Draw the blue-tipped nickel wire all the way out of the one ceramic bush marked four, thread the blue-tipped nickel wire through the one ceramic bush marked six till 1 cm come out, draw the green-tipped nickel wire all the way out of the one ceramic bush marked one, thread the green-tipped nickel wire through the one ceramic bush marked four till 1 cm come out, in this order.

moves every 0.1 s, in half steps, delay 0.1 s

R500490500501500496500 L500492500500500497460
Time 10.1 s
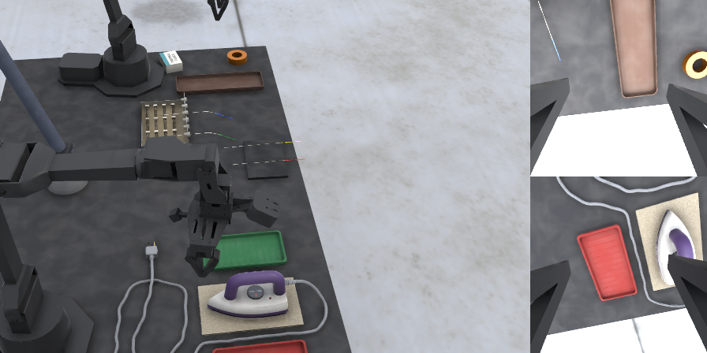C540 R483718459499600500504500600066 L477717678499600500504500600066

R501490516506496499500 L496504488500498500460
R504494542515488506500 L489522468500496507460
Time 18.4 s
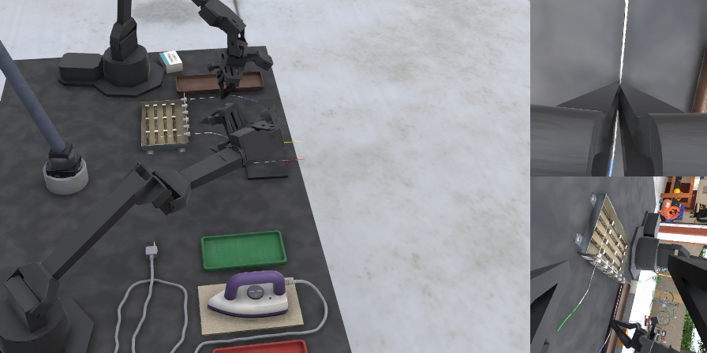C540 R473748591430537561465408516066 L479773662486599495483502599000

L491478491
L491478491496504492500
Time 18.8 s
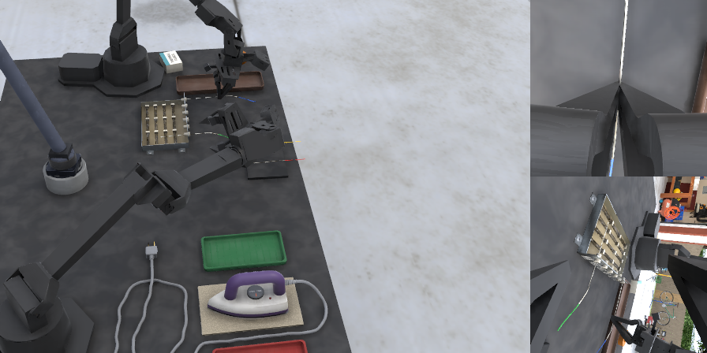C540 R473748591430537561465408516066 L477773662486599495484503599000

L502480494497502493500
hold
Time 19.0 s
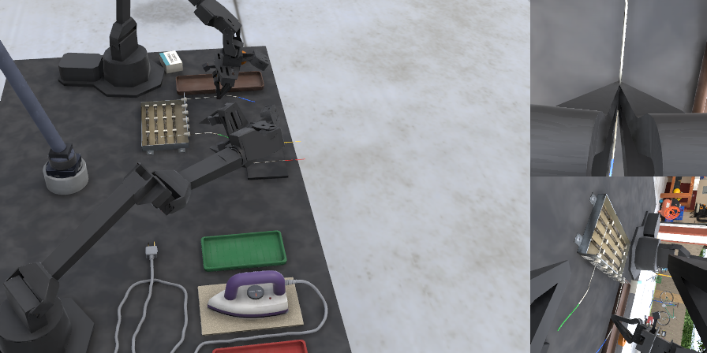C540 R473748591430537561465408516066 L476773661486599495485503599000

L502480494
L492480494497500493500
L479480492
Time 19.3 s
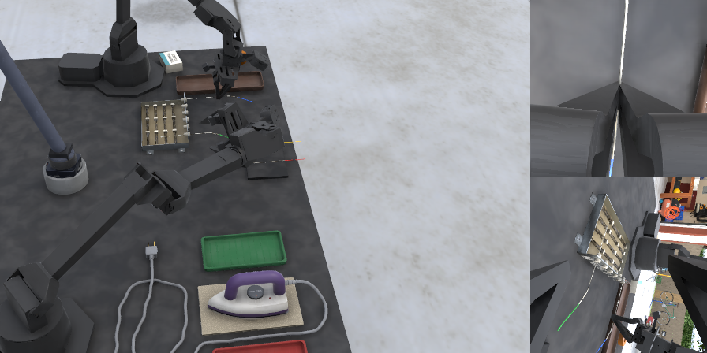C540 R473748591430537561465408516066 L476773661486599495485503599000

L470480491
L468482490
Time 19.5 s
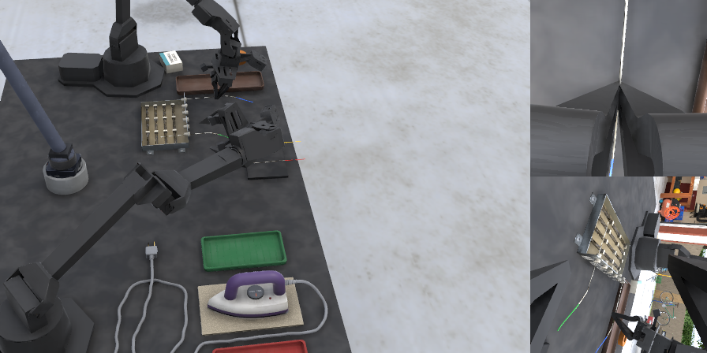C540 R473748591430537561465408516066 L473773661486599495485503599000

L477482491
hold
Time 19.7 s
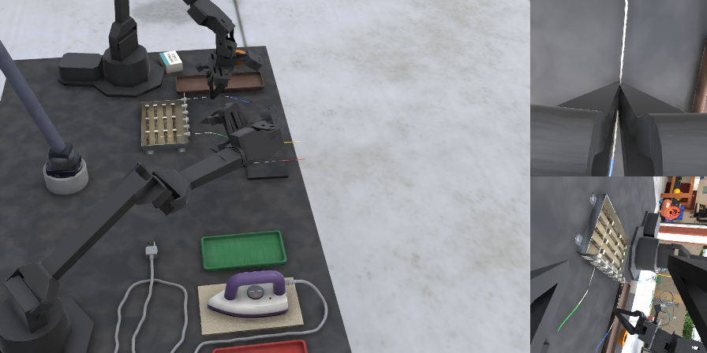C540 R473748591430537561465408516066 L471773661486599495485503599000

hold
hold
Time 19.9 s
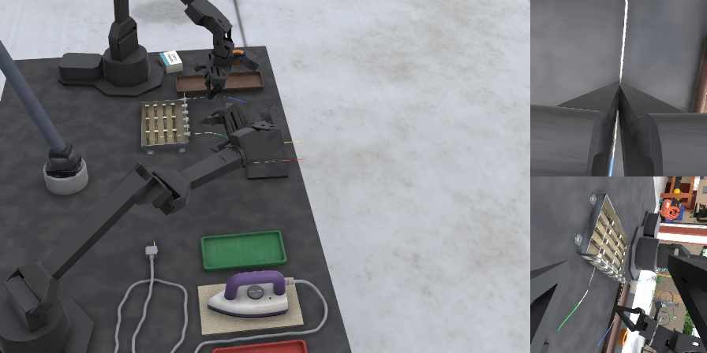C540 R473748591430537561465408516066 L470773661487599495485503599000

L502482494495498494522
hold
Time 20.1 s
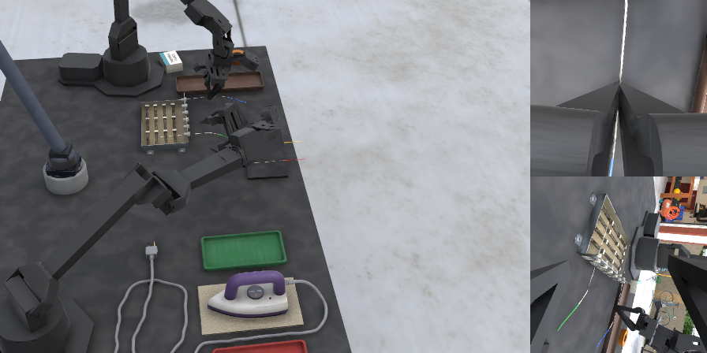C540 R473748591430537561465408516066 L470773661486599495485503599000

hold
hold
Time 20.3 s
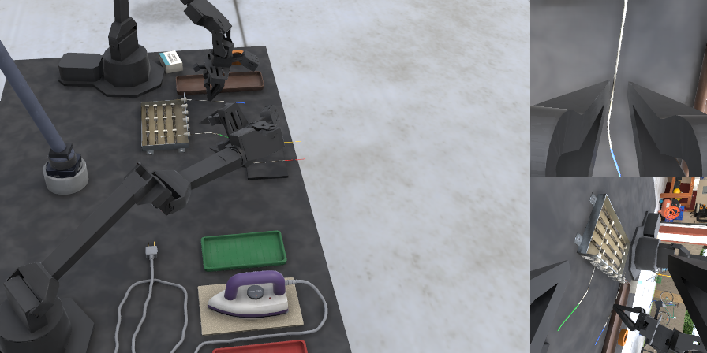C540 R473748591430537561465408516066 L470773660486599495485503599017

L505484496497500493500
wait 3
L512452486
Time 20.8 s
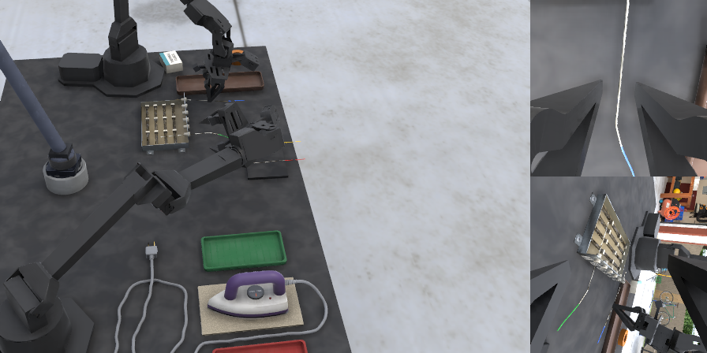C540 R473748591430537561465408516066 L470773660487599495485503599022

L518424471
L516412440498502496500
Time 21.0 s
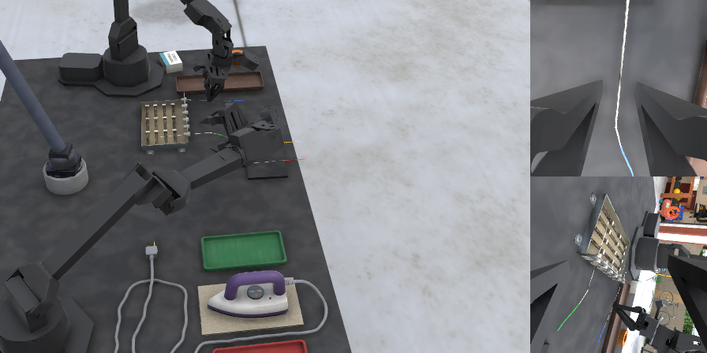C540 R473748591430537561465408516066 L470772660486599495484503599022

L508420413497502500500
L496436392
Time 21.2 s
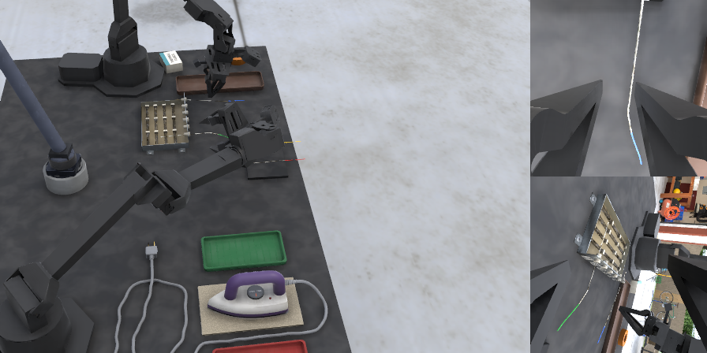C540 R473748591430537561465408516066 L471766656485599495484502599022

L487452380
L481474374497502500500
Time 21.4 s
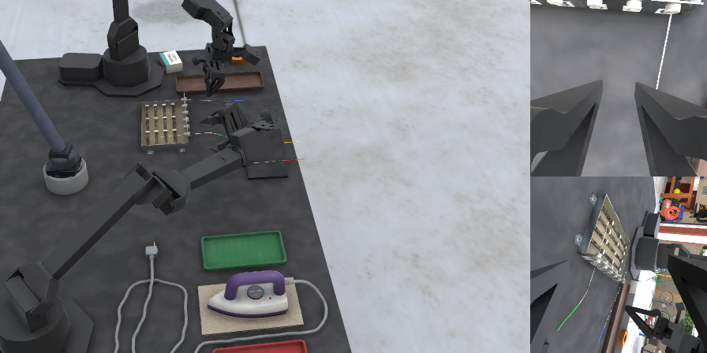C540 R473748591430537561465408516066 L470761648485599495484503599022

L479488370497504500500
L482502370
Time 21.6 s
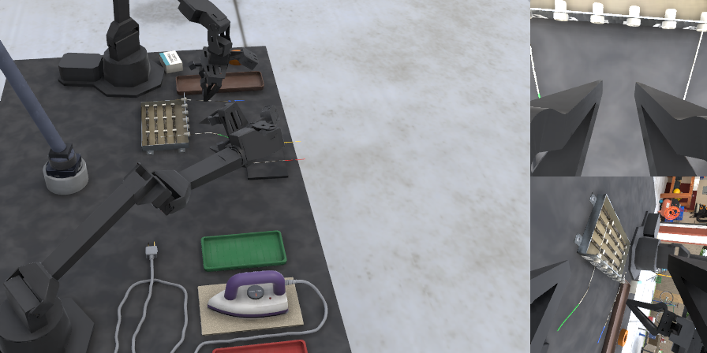C540 R473748591430537561465408516066 L468760639485599495484503599022

L485512376496504499500
L487522398
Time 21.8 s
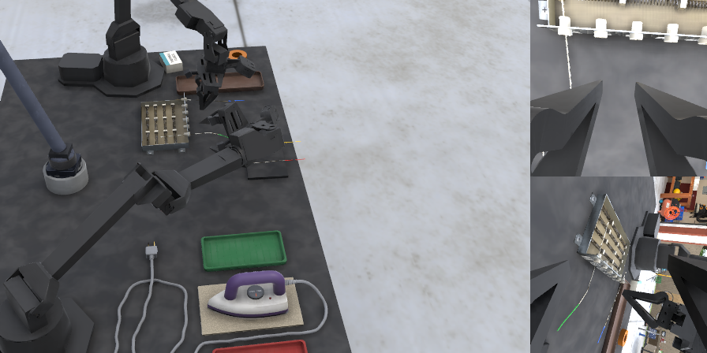C540 R473748591430537561465408516066 L466760630484599495485503599022

L489528421496502499500
L494520449
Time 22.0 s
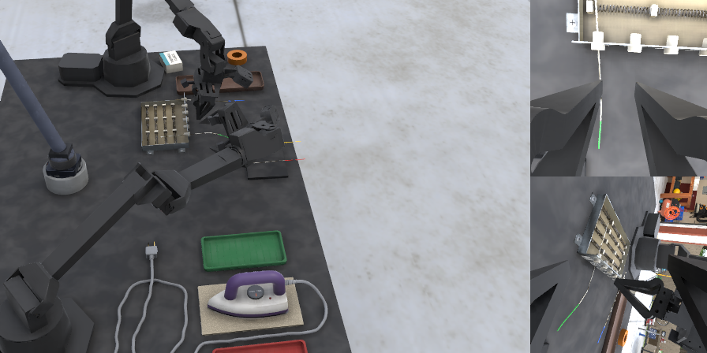C540 R473748591430537561465408516066 L465763623484599495486503599022

hold
hold
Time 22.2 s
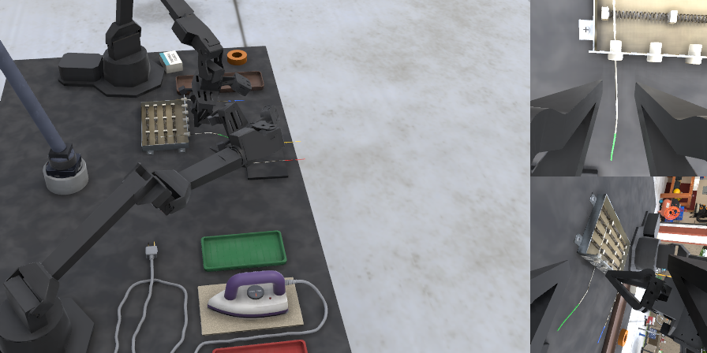C540 R473748591430537561465408516066 L464765620483598495486503599022

hold
L503518495498498499500
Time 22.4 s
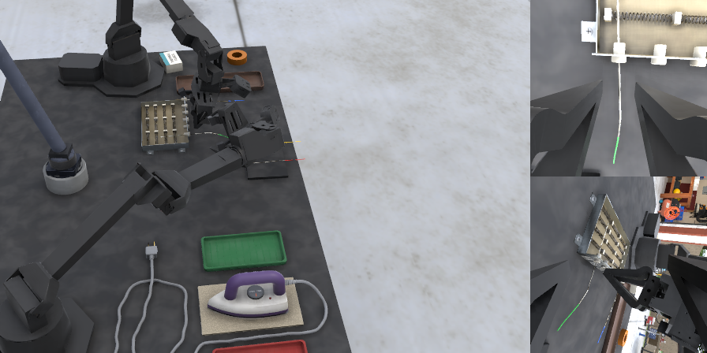C540 R473748591430537561465408516066 L464766619483598495486503599022

L502542501499498502500
L502554504500496503500
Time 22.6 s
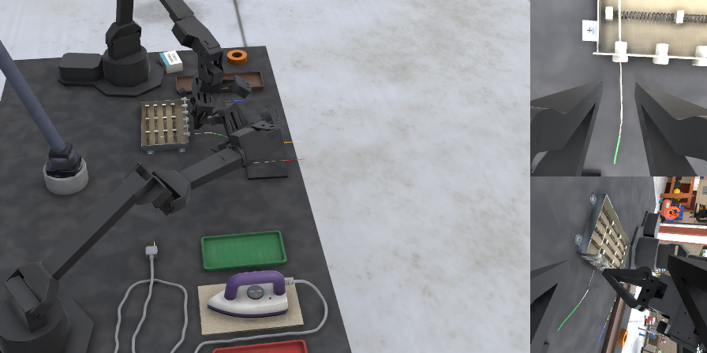C540 R473748591430537561465408516066 L464767619483598494486503599022

L500550507499496504500
L502532504
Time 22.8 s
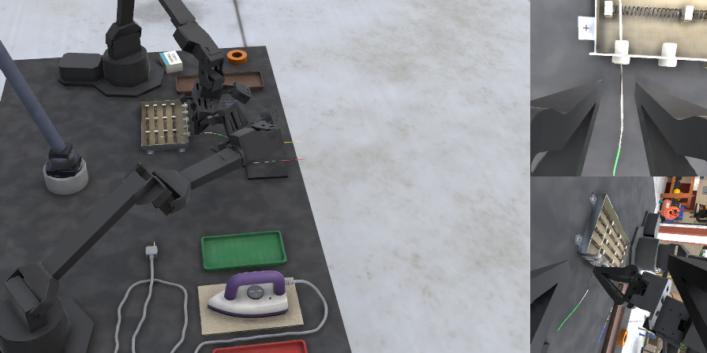C540 R473748591430537561465408516066 L464771619483598495485503599022

hold
L502506501
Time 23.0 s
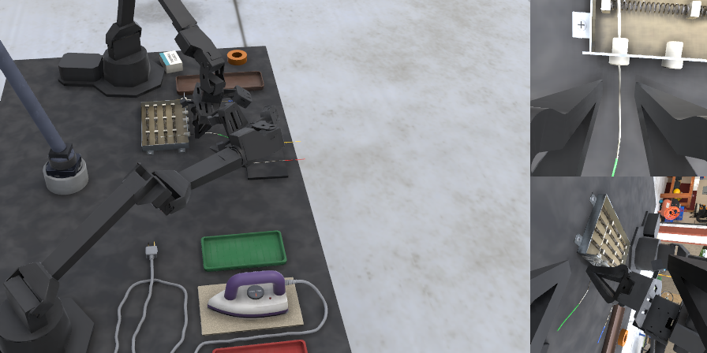C540 R473748591430537561465408516066 L464774620482598494484503599022

hold
L502500501500500500478
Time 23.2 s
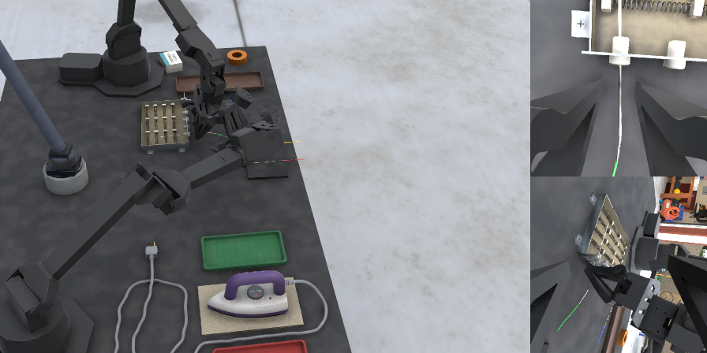C540 R473748591430537561465408516066 L464774619482598494484503599022

L502500501
hold
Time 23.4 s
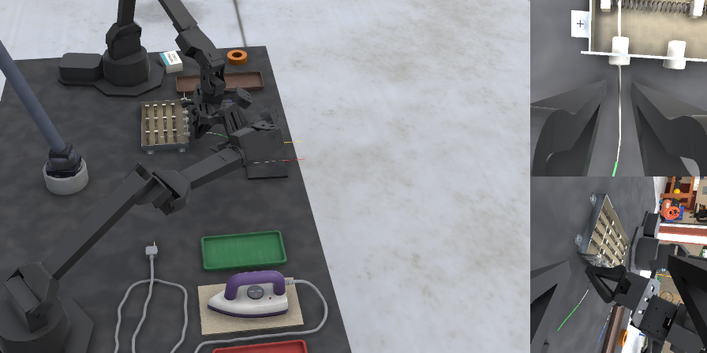C540 R473748591430537561465408516066 L464774620482598494484503599012

hold
L504498501
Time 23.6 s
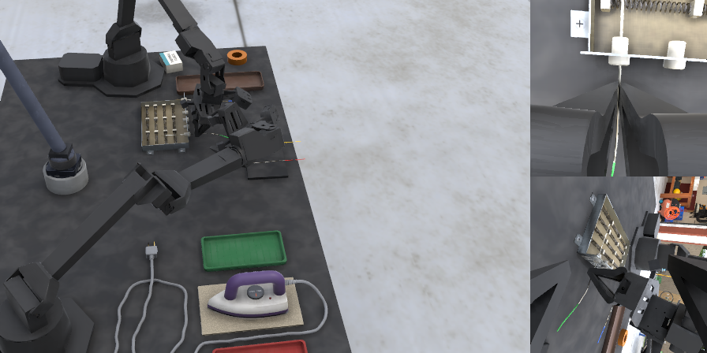C540 R473748591430537561465408516066 L464774620481598494484503599000

L517494500498500499500
L534490500500500497500
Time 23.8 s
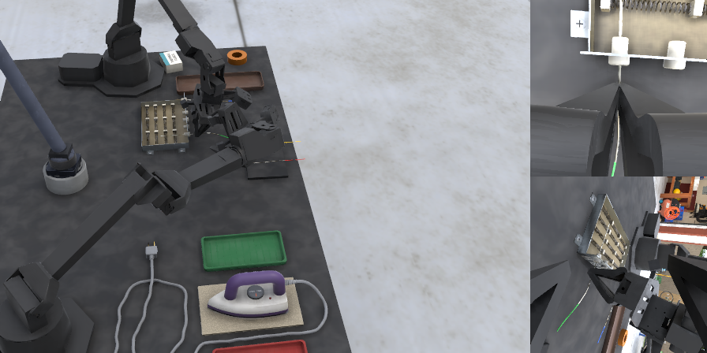C540 R473748591430537561465408516066 L464774620481598494484503599000

L559486503
L577484508
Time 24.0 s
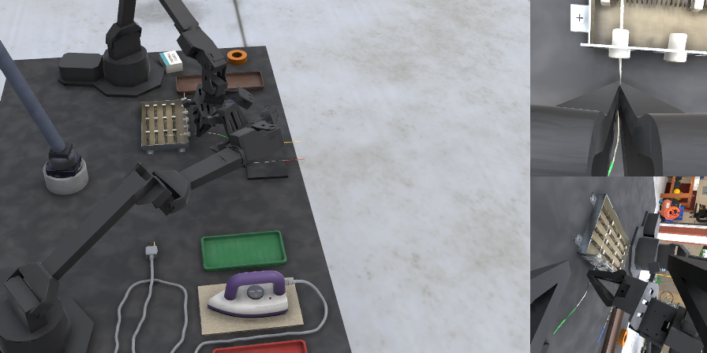C540 R473748591430537561465408516066 L466774620482598495484503599000

L591484510
L594484513497500498500
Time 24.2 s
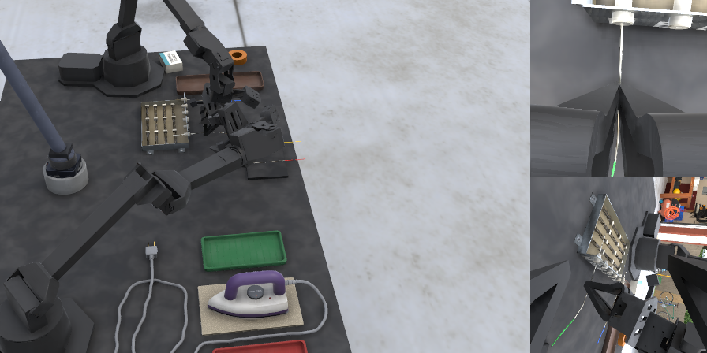C540 R473748591430537561465408516066 L471774621482598495485502599000

L591484510
L579486509
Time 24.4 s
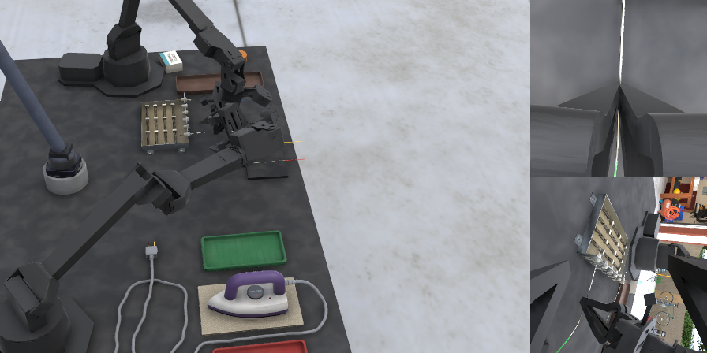C540 R473748591430537561465408516066 L478773622482598495485503599000

L558486504
hold
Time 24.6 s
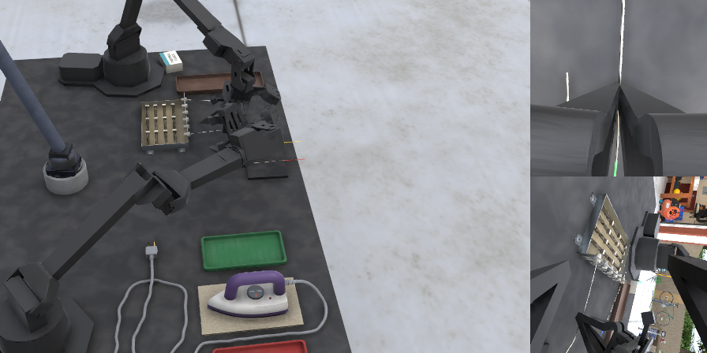C540 R473748591430537561465408516066 L483773622482598494485503599000

L518490498
hold
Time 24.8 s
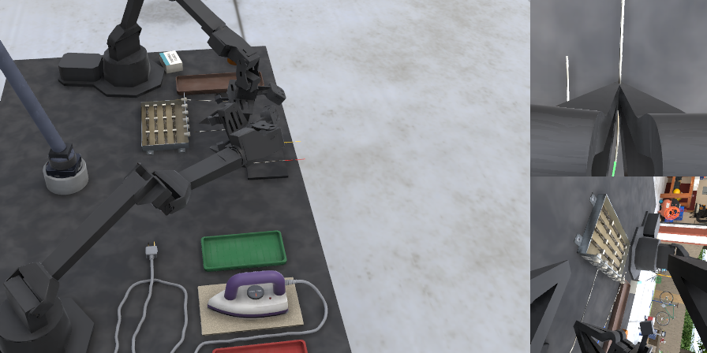C540 R473748591430537561465408516066 L485773623482598494485503599000

hold
hold
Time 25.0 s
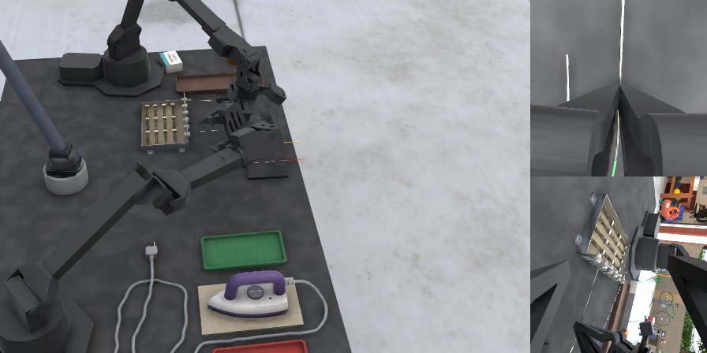C540 R473748591430537561465408516066 L485773623482598494485503599000

hold
hold
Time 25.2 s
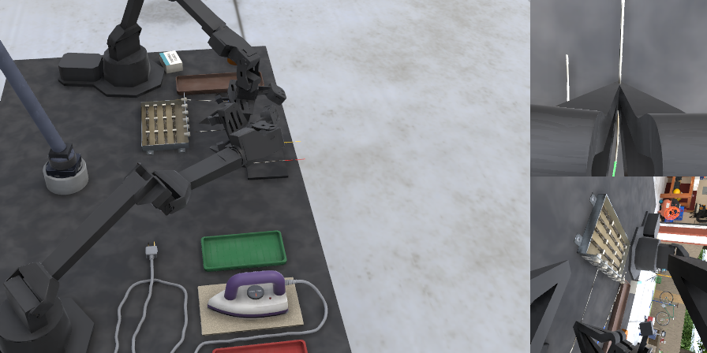C540 R473748591430537561465408516066 L485773623482598494485503599000

hold
hold
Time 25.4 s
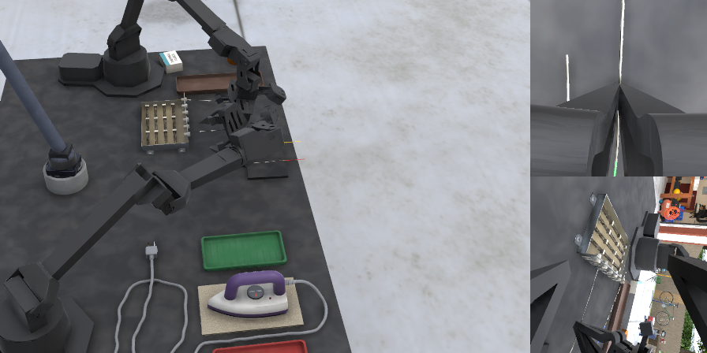C540 R473748591430537561465408516066 L485773623482598494485503599000

hold
L511480520497500493500
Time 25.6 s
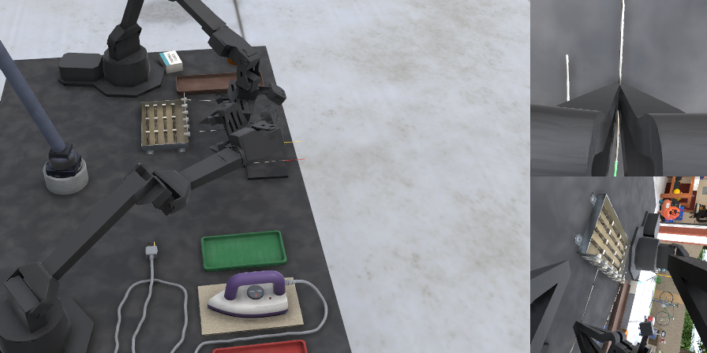C540 R473748591430537561465408516066 L485773623482598494485503599000

L512472545495502489500
L511470571496502488500
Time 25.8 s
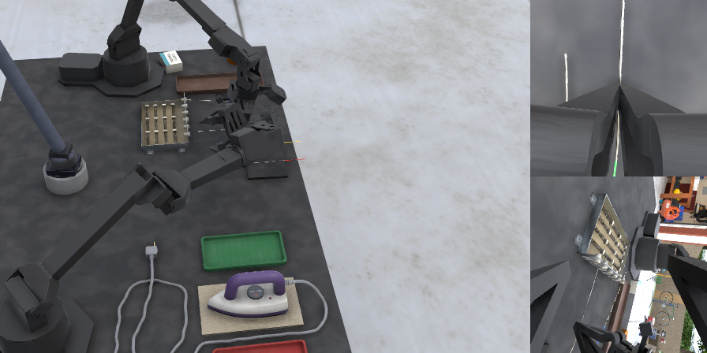C540 R473748591430537561465408516066 L486774625481598495485502599000

L510462586
L507464591495500487500
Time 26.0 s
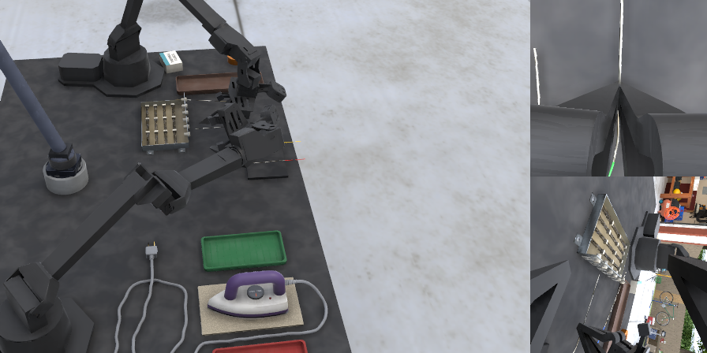C540 R473748591430537561465408516066 L486774629482598495486502599000

L504470591495502487500
L499474578
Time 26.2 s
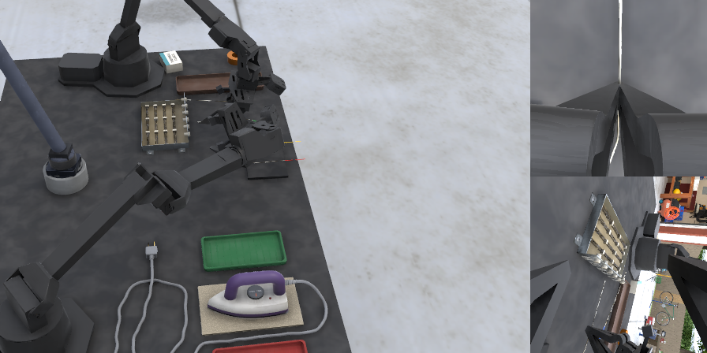C540 R473748591430537561465408516066 L486773638484599495487503599000

L494476560496502488500
L490476532
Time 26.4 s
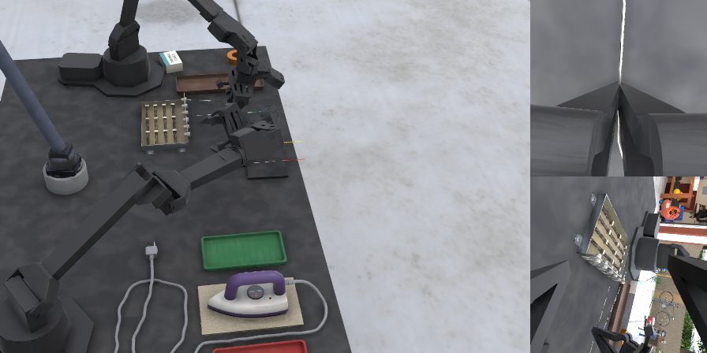C540 R473748591430537561465408516066 L486773643485599495487503599000

L486474510
L487474498
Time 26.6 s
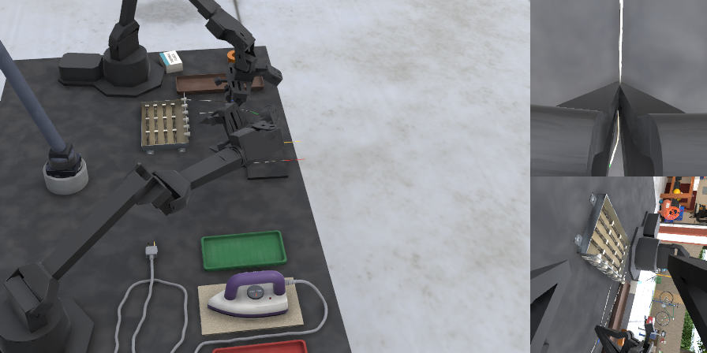C540 R473748591430537561465408516066 L484774646486599495487503599000

L487474494
hold
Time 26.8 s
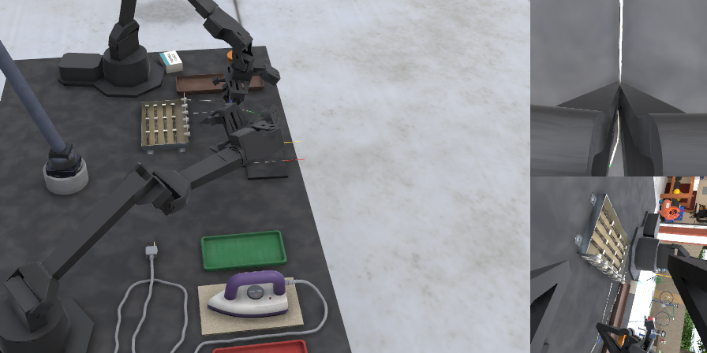C540 R473748591430537561465408516066 L483774646486599495487503599000

hold
hold
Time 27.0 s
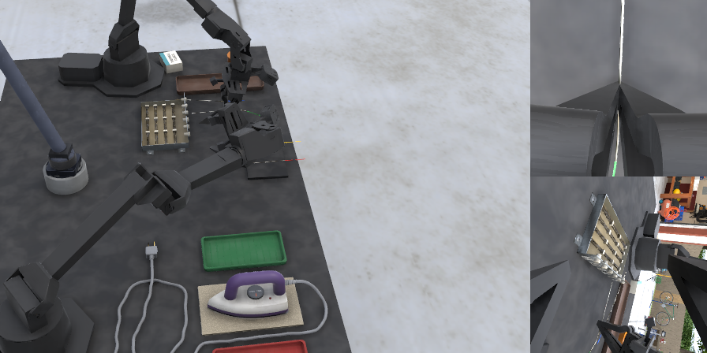C540 R473748591430537561465408516066 L482774646486599495488503599000

hold
hold
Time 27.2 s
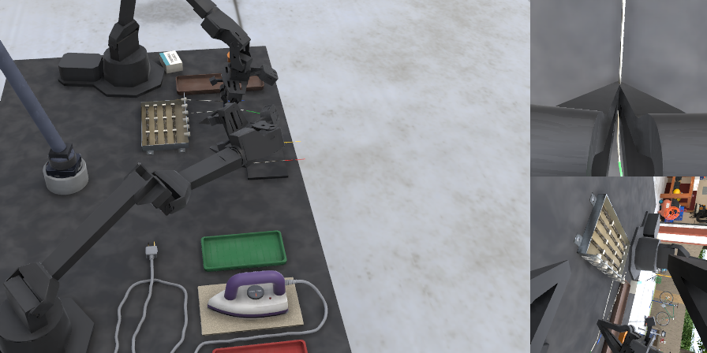C540 R473748591430537561465408516066 L482774646486599495488503599000

hold
hold
